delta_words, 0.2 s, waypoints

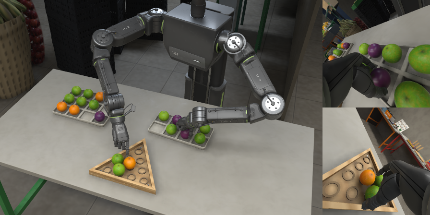R -141 1096 1052, -1 100 0, 30 0 -95, 47, tips 13 -2 105, 12 80 106, 5 36 62, -8 34 54, -19 34 48. L 129 1151 1206, 0 100 0, 58 0 -81, 29, tips 13 -10 105, 13 -68 106, 5 -36 56, -8 -33 50, -18 -33 45. Base. Camera 1191, 1 64 77, 100 -1 0

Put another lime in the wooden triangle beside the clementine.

R left 33 up 8 away 63 ccw 4 open 1t500500500i500500500m500500500r500500501l500500500 L left 9 up 30 near 12 ccw 3 close 15t501488499i501512499m500500499r500500499l500500498 B500500500
